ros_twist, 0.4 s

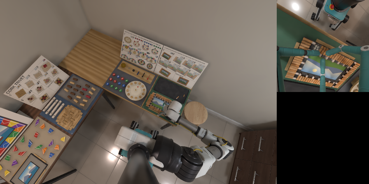R 344 -89 5, 2 17 -99, 8 98 17, 19, tips 0 -16 167, 13 8 168, -14 8 167. Camera 26 14 1178, 33 15 -93, 39 -92 0

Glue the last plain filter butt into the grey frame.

twist: {linear: {x: 0.214, y: -0.086, z: 0.045}, angular: {x: -0.15, y: 0.02, z: -0.03}}
gripper: {position: 0.018}
thumb: {thumb_x: 0.000, thumb_y: 0.000, thumb_z: 0.000}
index: {index_x: 0.000, index_y: 0.000, index_z: 0.000}
middle: {middle_x: 0.000, middle_y: 0.000, middle_z: 0.000}
